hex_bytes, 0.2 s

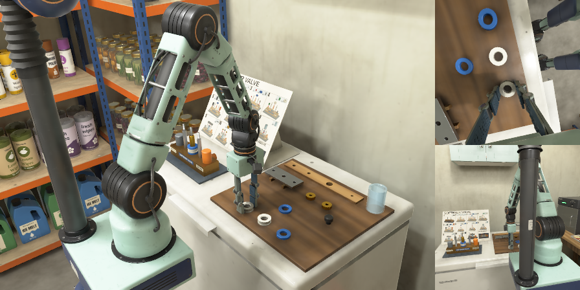R 41 748 1033, 0 100 0, -81 0 -59, 39. Base. Camera 784, -3 46 89, 100 7 0

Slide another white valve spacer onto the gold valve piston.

7EC7FD746800800800FFF800800800
